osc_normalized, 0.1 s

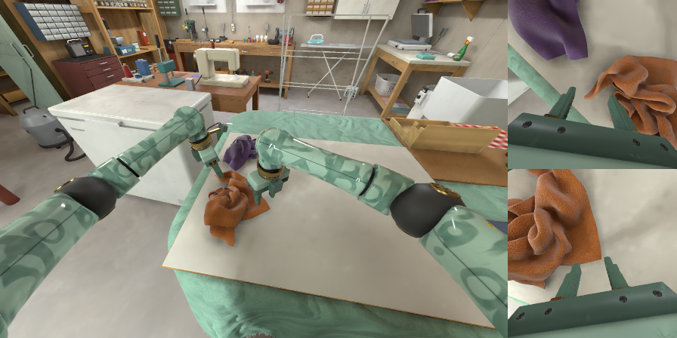R 533 26 868, 8 7 -99, 63 -77 0, 44. L 641 213 868, 13 -21 -97, -83 -55 1, 60. Base. Head 8 42. Camera 183 12 1300, 74 10 -67, 14 -99 0

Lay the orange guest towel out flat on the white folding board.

[0.000, 0.000, -0.020, 0.000, 0.000, 0.000, 0.21, 0.000, 0.000, -0.019, 0.000, 0.000, -0.014, -0.09, 0.000, 0.000, 0.000, 0.000, 0.000]
